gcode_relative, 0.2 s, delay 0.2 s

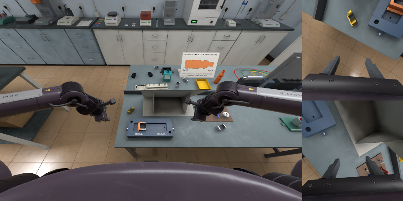R 439 -260 174, 33 -5 -94, 89 -32 33, 70. L 437 281 170, 33 4 -94, -88 -34 -32, 70. Base. Head 0 53. Camera 134 11 720, 59 -1 -81, 0 -100 1

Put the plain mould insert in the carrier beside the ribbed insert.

T1 G91 G1 X-0.5 Y-2.1 Z-0.3
T2 G91 G1 X-0.6 Y-2.1 Z0.8 A0.2 B-0.1 C0.0 S70.2
M100 (base) -18.9 -48.3 -0.2
